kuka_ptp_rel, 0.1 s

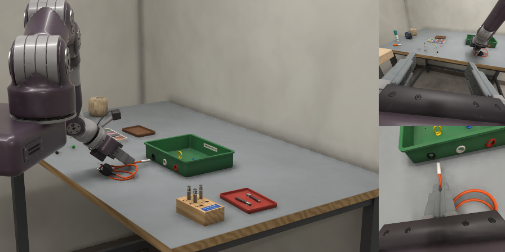R joints -17 65 33 61 78 -41 154, 598 -170 26, 58 -50 -65, -67 -74 -2, 4. L joints 74 62 31 124 -96 -80 134, 305 252 177, 89 -44 -7, -45 -88 -17, 94. Torso joints 776. Base. Camera -1064 -773 595, 94 24 -26, 24 -97 0

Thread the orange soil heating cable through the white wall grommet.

R: PTP_REL {A1 0.79, A2 -1.77, A3 2.57, A4 0.96, A5 -3.71, A6 -0.58, A7 3.18}
R: GRIP(0.1)
L: PTP_REL {A1 -0.01, A2 0.00, A3 -0.02, A4 -0.02, A5 0.00, A6 -0.01, A7 0.05}
